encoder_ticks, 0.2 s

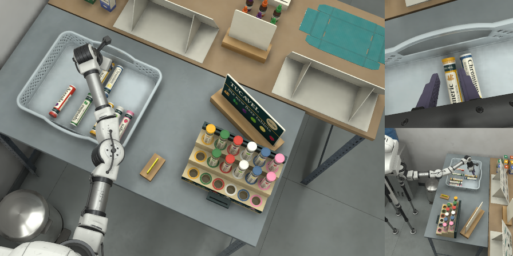R joints 3 83 -65 39 -132 82 45, 1009 156 939, 40 -9 -91, -22 -98 0, 35. Torso joints 646. Base. Camera 193 -250 2494, 37 1 -93, 20 -98 7
2083,2990,1311,2495,551,2986,2558,35,646,0,0,2048

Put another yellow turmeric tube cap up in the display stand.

2082,2970,1302,2491,544,2965,2569,35,646,0,0,2048
